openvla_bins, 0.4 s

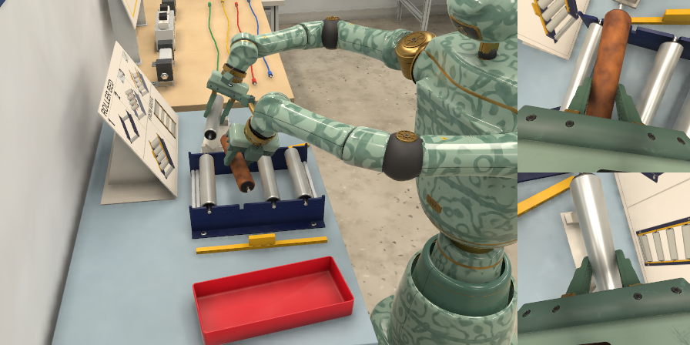R -128 -162 1612, -42 85 32, -91 -36 -22, 37. L -52 -27 1341, -40 48 78, 91 12 39, 37. Camera 879, -2 -81 -58

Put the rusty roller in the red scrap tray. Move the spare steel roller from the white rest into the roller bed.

134 117 90 131 129 117 1 139 156 88 138 89 88 63
